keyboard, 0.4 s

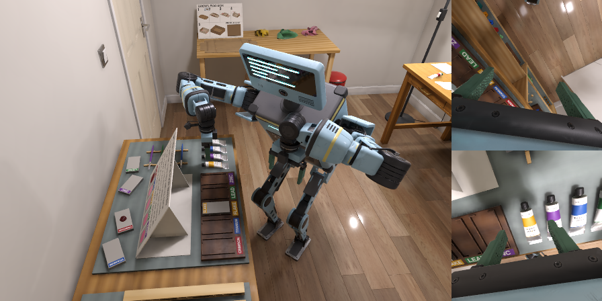R -92 868 1071, 0 100 -1, -4 1 100, 72. L 209 758 808, 0 100 0, 75 0 -66, 110. Base. Camera 972, -1 63 78, 100 1 0

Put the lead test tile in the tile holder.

R> a55 w42 e34
